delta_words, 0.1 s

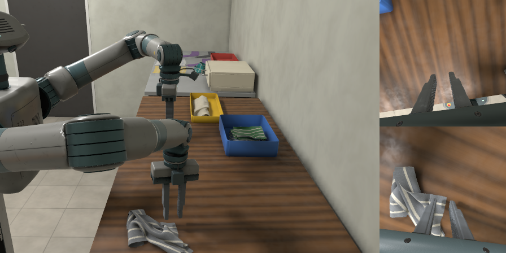R -34 633 885, -3 100 -1, 96 3 27, 30. L -60 484 1192, 0 100 0, 0 0 -100, 30. Base. Camera 676, 1 37 93, 100 -2 0

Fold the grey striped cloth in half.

R left 1 down 3 tipaway 0 close 3 L right 0
